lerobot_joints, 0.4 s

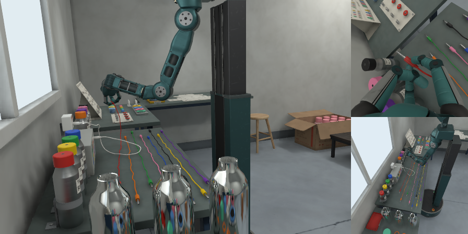R joints 26 17 91 -69 -63 -132, 431 -382 228, -10 -68 -73, -28 72 -63, 21, tips 0 29 107, 11 7 151, -12 7 151. Torso joints 763. Base. Camera 497 1277 447, -25 -95 -20, -96 26 -5
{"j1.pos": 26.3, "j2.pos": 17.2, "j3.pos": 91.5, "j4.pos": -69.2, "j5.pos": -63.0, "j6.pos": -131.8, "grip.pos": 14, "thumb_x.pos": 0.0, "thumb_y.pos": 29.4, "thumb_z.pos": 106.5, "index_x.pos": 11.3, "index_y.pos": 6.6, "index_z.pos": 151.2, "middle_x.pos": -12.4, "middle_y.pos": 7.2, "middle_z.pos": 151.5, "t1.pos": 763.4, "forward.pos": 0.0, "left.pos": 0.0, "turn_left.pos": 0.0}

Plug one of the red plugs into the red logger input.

{"j1.pos": 8.5, "j2.pos": 0.7, "j3.pos": 110.9, "j4.pos": -67.9, "j5.pos": -58.7, "j6.pos": -149.9, "grip.pos": 4, "thumb_x.pos": 0.0, "thumb_y.pos": 29.4, "thumb_z.pos": 106.1, "index_x.pos": -3.4, "index_y.pos": -1.3, "index_z.pos": 142.3, "middle_x.pos": 3.1, "middle_y.pos": -1.5, "middle_z.pos": 142.0, "t1.pos": 763.4, "forward.pos": 0.0, "left.pos": 0.0, "turn_left.pos": 0.0}
